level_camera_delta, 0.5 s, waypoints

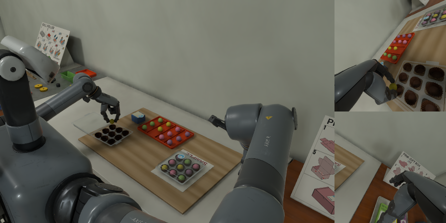R 229 507 583, -1 100 -1, 81 1 59, 96, tips 17 -13 122, 29 106 123, 6 107 125, -18 107 121. L -260 684 1148, 0 100 0, -95 -1 -30, 8, tips 17 -28 124, 25 -61 125, 6 -44 72, -13 -40 64. Camera 750, 0 49 87, 100 1 0

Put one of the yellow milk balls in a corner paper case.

R500501500500500500500 L498501500500501500492t501497499i500503499m500500500r500500500
